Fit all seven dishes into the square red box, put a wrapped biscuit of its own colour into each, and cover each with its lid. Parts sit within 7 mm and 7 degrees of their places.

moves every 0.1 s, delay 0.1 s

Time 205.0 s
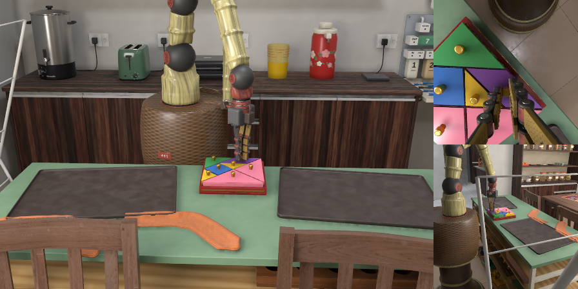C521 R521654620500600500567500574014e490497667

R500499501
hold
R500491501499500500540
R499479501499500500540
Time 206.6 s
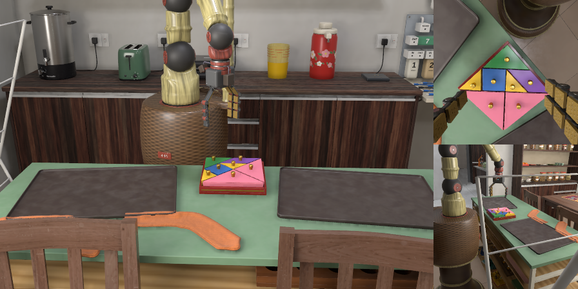C521 R503619612500600500568500574125e472482686

hold
hold
hold
hold
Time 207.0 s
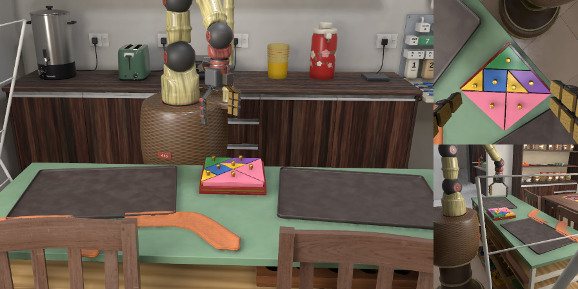C521 R502619612500600500568500574132e472482686

hold
hold
hold
hold
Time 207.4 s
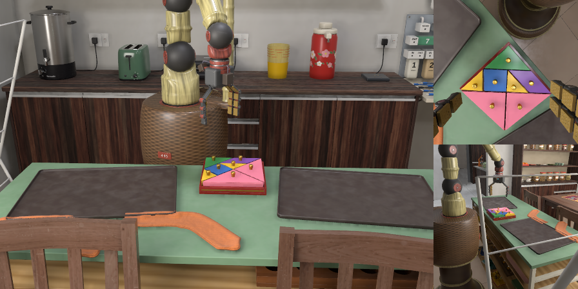C521 R502619612500600500568500574132e472482686

R499498501
hold
hold
hold
